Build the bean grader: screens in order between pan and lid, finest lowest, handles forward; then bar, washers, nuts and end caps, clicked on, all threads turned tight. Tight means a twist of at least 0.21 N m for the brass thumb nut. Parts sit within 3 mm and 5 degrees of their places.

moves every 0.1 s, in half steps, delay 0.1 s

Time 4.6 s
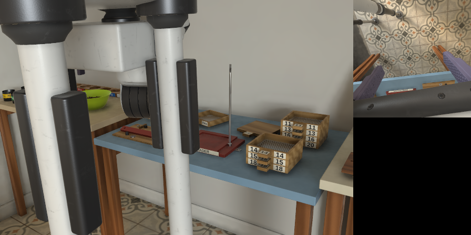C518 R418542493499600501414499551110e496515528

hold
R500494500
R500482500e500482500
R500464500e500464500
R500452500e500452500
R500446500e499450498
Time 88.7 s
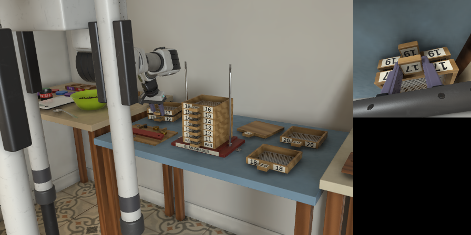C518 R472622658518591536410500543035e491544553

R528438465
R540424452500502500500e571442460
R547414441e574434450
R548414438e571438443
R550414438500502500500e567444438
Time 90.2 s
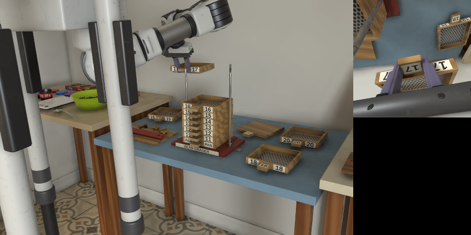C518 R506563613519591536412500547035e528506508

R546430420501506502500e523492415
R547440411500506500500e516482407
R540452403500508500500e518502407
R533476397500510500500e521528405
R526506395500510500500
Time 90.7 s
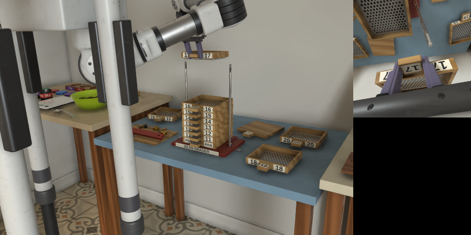C518 R518546588521591535415500552035e535506479

R511542405500508500500
R494570419500506500500
R480590439500504500500e505538443
R473600454e504538463
R473602465500502500500e506540475
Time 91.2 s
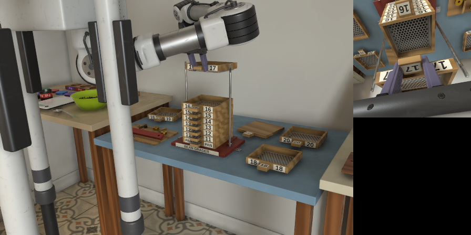C518 R519562567523591533418500557035e537516462

R475598473e506544487
R486580484e506536492
R494558494
R497530499
hold
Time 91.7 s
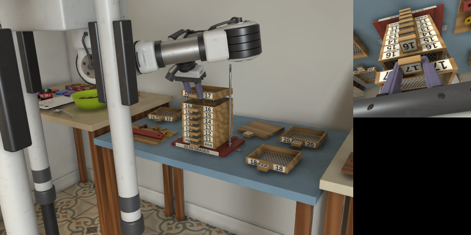C518 R515583562523592533418500558035e538524460

hold
hold
R502498499502502499500
R502500499
R501506497507500495500
R501512496510500492500
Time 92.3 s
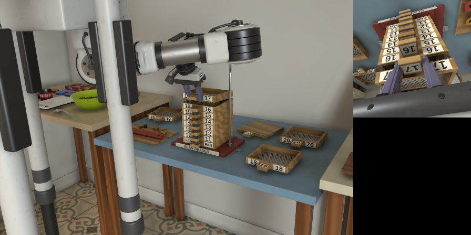C518 R515584562524591533419500558035e538525459

R499516496
R500516500503502497500
R500514500
R500512500500500500525
hold
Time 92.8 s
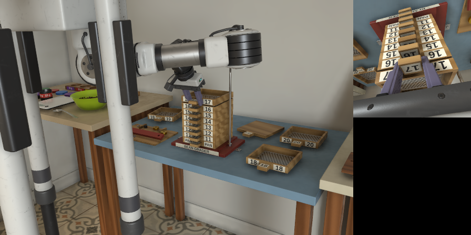C518 R515588562528589537419501559035e538527458

hold
hold
hold
hold
hold
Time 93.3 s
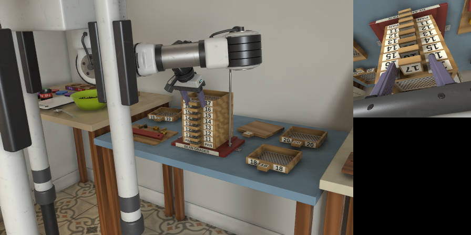C518 R515588562527589537419500559060e538528458

hold
R499478496
R497456492e496470489
R500446487498500501500
R506448481495500504500
R529458462492502507500
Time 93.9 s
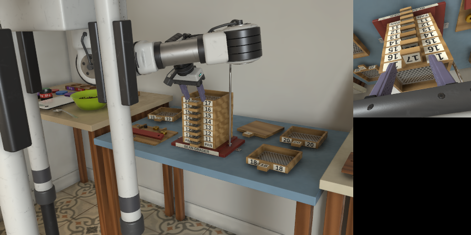C518 R515580559527589536419501559060e537522455

R551472441488502508500
R566498430487500511500e476500420
R573522429487500511500e476512426
R573544436487502511500e480520443
R570558441486502509500
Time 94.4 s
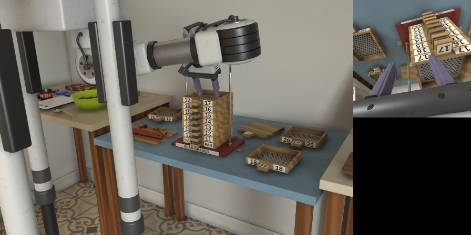C518 R530578544519595526419500559060e531523437

R569564443486500509500
R567566444486500509500
R566570447488500508500e491524482
R565572449488502508500
R565570449488502508500
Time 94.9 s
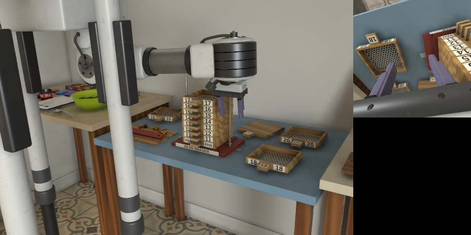C518 R548596529511598515420500560060e529531430

R565570449488500508500
R563572450488500508500
R560572453488502508500e503526509
R553566458489502506500e507520514
R541560466491500505500
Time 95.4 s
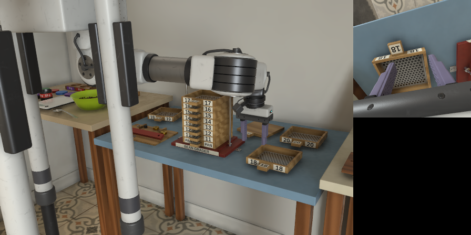C518 R565614516503600504421500561060e529538432

R524548479493500505500
R512528492
R503516497
hold
hold
